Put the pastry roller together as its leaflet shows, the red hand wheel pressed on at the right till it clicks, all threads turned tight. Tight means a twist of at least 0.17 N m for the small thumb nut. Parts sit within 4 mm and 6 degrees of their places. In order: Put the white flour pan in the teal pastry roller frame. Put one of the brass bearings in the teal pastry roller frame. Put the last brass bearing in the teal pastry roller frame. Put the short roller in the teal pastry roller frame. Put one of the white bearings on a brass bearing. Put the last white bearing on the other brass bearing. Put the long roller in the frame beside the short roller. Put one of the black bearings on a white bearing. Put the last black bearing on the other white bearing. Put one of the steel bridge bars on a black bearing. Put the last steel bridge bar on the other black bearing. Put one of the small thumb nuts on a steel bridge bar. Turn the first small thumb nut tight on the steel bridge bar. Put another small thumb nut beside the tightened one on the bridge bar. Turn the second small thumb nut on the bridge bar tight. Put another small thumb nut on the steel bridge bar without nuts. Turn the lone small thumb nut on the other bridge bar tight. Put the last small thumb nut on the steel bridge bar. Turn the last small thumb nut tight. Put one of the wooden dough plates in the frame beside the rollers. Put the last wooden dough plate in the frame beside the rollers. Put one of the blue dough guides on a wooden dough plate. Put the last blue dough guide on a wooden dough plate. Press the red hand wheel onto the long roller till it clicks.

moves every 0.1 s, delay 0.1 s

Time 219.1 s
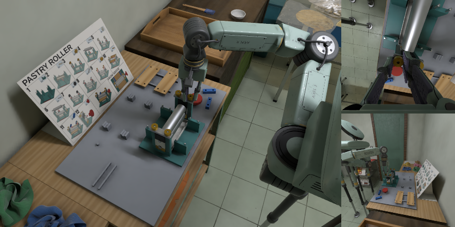C551 R519668407500600500406500535021e608622408

R500501500500561500500e501499499
R500501500500561500500e501501500
R500501500500560500500e501504502
R501501500500560500500e500500500
R501501500500561500500e501500500
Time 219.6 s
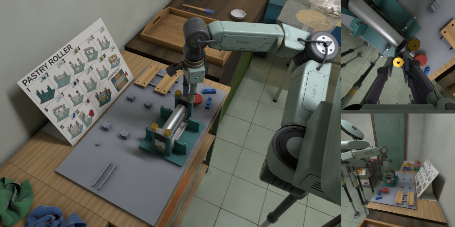C551 R519668407500600500488500599021e608622408

R501501500500561500500e500502501
R501501500500561500500e500498499
R501501500500561499500e500499499
R501501500500560499500e499500500
R500501500500560500500e500500500
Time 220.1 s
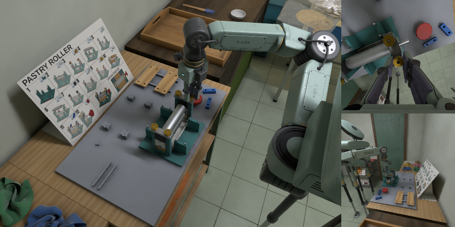C551 R519668407500600500583500556021e608621407

R501501500500561500500e500503502
R500501500499562500500e500500500
R500501500499562500500e500499499
R500501500500560500500e500503501
R500501500500560500500e500502501
